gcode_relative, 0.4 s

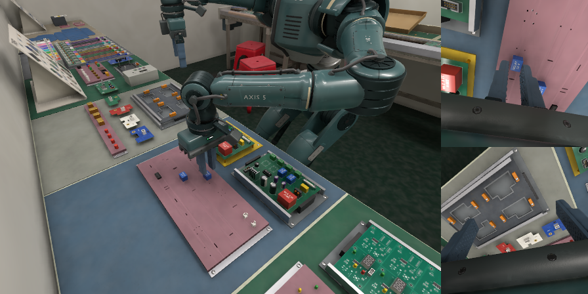R 485 -22 205, 0 0 -100, 0 100 0, 110. L 498 351 48, 0 -1 -100, 93 36 -1, 17. Base. Camera 572 768 454, -20 -75 -63, -96 29 -4

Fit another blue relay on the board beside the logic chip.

T2 G91 G1 X1.3 Y-0.2 Z-1.4 A-0.1 B0.4 C-0.7 S17.4
